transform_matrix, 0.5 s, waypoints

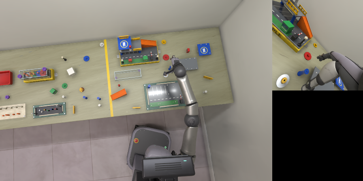R 689 29 100, 0 0 -100, 98 21 0, 81, tips 13 -10 103, 20 87 105, 6 89 105, -8 34 55. Base. Camera 265 185 1319, 16 4 -99, 22 -98 0
matrix: -0.214 0.977 0.001 0.689 0.977 0.214 -0.001 0.029 -0.001 0.001 -1.000 0.100; gripper: 0.081; thumb: 0.013 -0.010 0.103; index: 0.020 0.087 0.105; middle: 0.006 0.089 0.105; ring: -0.008 0.034 0.055
base: 0.000 0.000 0.000

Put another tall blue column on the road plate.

matrix: -0.007 1.000 -0.002 0.689 1.000 0.007 0.000 0.029 0.000 -0.002 -1.000 0.088; gripper: 0.045; thumb: 0.013 0.012 0.105; index: 0.020 0.065 0.105; middle: 0.005 0.065 0.105
base: 0.000 -0.001 0.000
